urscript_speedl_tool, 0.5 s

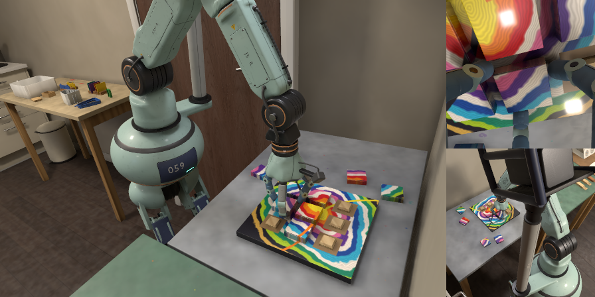R 105 491 587, 1 100 0, -98 1 -18, 60, tips 0 -38 147, 33 19 147, -32 19 147. Base. Camera 525, -5 48 88, 99 11 0

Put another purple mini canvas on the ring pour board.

speedl(in_tool([-0.073, -0.025, -0.077, 0.00, 0.00, -0.03]), a=5)
rq_move(134)
set_thumb([0.000, -0.003, 0.000])
set_index([0.000, 0.000, 0.000])
set_middle([-0.003, 0.002, 0.000])
set_base([0.000, 0.000, 0.000])
